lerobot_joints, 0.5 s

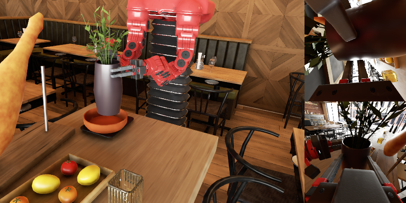R joints -11 12 14 30 46 -25 1, 723 31 279, 79 55 -27, 57 -82 -1, 74. L joints 23 10 -24 25 12 -20 36, 796 110 283, 94 -34 0, 3 9 -100, 10. Torso joints 745. Camera 1534 625 533, -84 -39 -38, -44 90 6
{"right_j1.pos": -10.6, "right_j2.pos": 12.2, "right_j3.pos": 13.7, "right_j4.pos": 29.7, "right_j5.pos": 45.7, "right_j6.pos": -25.0, "right_j7.pos": 1.3, "right_grip.pos": 93, "left_j1.pos": 23.2, "left_j2.pos": 9.6, "left_j3.pos": -24.4, "left_j4.pos": 25.3, "left_j5.pos": 12.2, "left_j6.pos": -20.4, "left_j7.pos": 36.4, "left_grip.pos": 13, "t1.pos": 745.3}

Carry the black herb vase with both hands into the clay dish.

{"right_j1.pos": -8.4, "right_j2.pos": 10.9, "right_j3.pos": 13.6, "right_j4.pos": 29.3, "right_j5.pos": 50.5, "right_j6.pos": -23.5, "right_j7.pos": -4.8, "right_grip.pos": 88, "left_j1.pos": 20.6, "left_j2.pos": 8.4, "left_j3.pos": -24.1, "left_j4.pos": 24.9, "left_j5.pos": 15.0, "left_j6.pos": -19.1, "left_j7.pos": 32.6, "left_grip.pos": 15, "t1.pos": 745.7}
